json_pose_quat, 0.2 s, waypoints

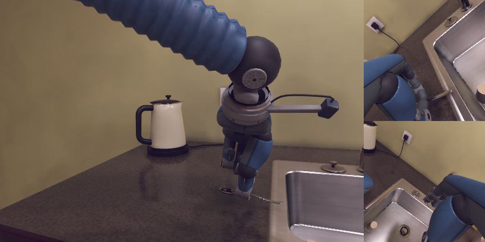R 693 -485 296, 0 0 -100, 100 0 0, 154, tips 26 -17 196, 37 167 199, 7 168 200, -22 168 194. L 776 -196 31, 0 17 -99, -100 4 0, 0, tips 30 -63 176, 34 -83 178, 11 -70 111, -19 -66 99. Camera 232 -199 279, 96 25 -14, 25 -97 -4
{"right": {"position": [0.693, -0.485, 0.296], "rotation": [0.001, -0.707, -0.707, 0.000], "gripper": 0.154, "thumb": [0.026, -0.017, 0.196], "index": [0.037, 0.167, 0.199], "middle": [0.007, 0.168, 0.200], "ring": [-0.022, 0.168, 0.194]}, "left": {"position": [0.776, -0.196, 0.031], "rotation": [0.060, -0.690, 0.719, 0.059], "gripper": 0.000, "thumb": [0.030, -0.063, 0.176], "index": [0.034, -0.083, 0.178], "middle": [0.011, -0.070, 0.111], "ring": [-0.019, -0.066, 0.099]}}

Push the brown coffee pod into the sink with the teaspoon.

{"left": {"position": [0.776, -0.201, 0.031], "rotation": [0.060, -0.689, 0.720, 0.056], "thumb": [0.031, -0.066, 0.174], "index": [0.034, -0.080, 0.177], "middle": [0.011, -0.069, 0.111], "ring": [-0.019, -0.065, 0.099]}}
